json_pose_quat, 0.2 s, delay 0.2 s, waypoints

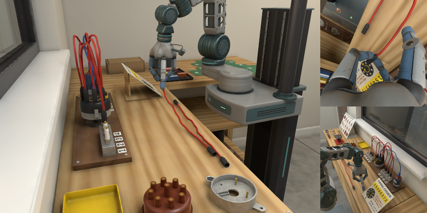R 362 -110 975, 6 -9 -99, 95 -29 9, 9, tips 0 -13 156, 101 0 154, 0 15 156, -98 0 156. Base. Camera 755 963 1283, -32 -88 -36, -94 34 -2
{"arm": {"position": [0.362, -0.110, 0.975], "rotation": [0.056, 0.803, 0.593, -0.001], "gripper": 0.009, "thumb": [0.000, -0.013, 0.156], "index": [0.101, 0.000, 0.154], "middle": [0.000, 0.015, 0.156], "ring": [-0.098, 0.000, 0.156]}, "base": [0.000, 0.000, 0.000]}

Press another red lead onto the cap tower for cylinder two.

{"arm": {"position": [0.388, -0.092, 1.013], "rotation": [0.094, 0.915, 0.388, 0.060], "gripper": 0.000, "thumb": [0.000, -0.003, 0.150], "index": [0.097, 0.000, 0.156], "middle": [0.000, -0.004, 0.145], "ring": [-0.098, 0.000, 0.155]}, "base": [0.000, 0.000, 0.001]}
